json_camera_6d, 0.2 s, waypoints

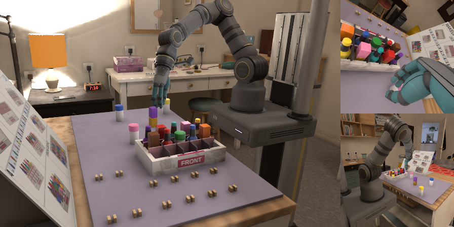R -29 -33 869, -2 93 36, -35 33 -88, 17, tips 13 25 104, 18 54 105, 3 54 105. Base. Camera 377, 2 -95 -32
{"arm": {"position": [-0.029, -0.033, 0.869], "rotation": [0.938, 0.144, -0.316, -0.346, 0.334, -0.877], "gripper": 0.017, "thumb": [0.013, 0.025, 0.104], "index": [0.018, 0.054, 0.105], "middle": [0.003, 0.054, 0.105]}, "base": [0.000, 0.000, 0.000]}

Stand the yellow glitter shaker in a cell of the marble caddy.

{"arm": {"position": [-0.051, -0.049, 0.928], "rotation": [0.938, 0.151, -0.313, -0.347, 0.359, -0.866], "gripper": 0.017, "thumb": [0.013, 0.025, 0.104], "index": [0.018, 0.054, 0.105], "middle": [0.003, 0.054, 0.105]}, "base": [0.000, 0.000, 0.000]}
